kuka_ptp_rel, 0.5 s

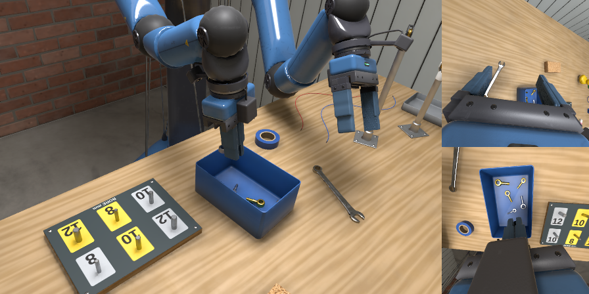R joints -26 63 55 7 -111 -22, 669 98 131, 7 16 -98, 77 -63 -5, 6. L joints 11 39 111 0 -110 -150, 661 328 190, 63 12 -77, 54 -78 32, 94. Torso joints 499. Camera 1185 14 548, -78 9 -62, 6 100 7

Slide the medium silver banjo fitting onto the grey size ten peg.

R: PTP_REL {A1 8.92, A2 -1.81, A3 2.94, A4 -2.86, A5 0.44, A6 15.04}
R: GRIP(0.2)
L: PTP_REL {A1 0.09, A2 -0.02, A3 0.02, A4 0.09, A5 0.00, A6 -0.01}
